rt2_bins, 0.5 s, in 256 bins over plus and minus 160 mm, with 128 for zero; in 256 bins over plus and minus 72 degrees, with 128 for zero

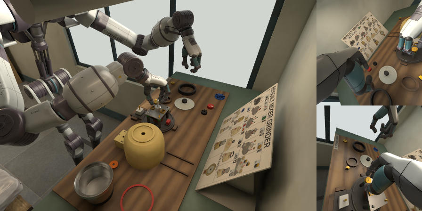R 665 83 116, 0 0 -100, 56 83 0, 28, tips 22 34 153, 34 82 155, 9 82 154. L 740 303 196, 0 0 -100, -87 50 1, 13, tips 24 -35 133, 26 -82 136, 9 -55 92. Base. Camera 1026 -508 629, -40 67 -62, 87 50 -2

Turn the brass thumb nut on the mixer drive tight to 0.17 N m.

0 127 126 127 127 128 129 205 128 131 127 128 124 128 128 126 128 128 128 128 128 128 128 226 128 128 128 128 128 128 128 128 128 128 128 128
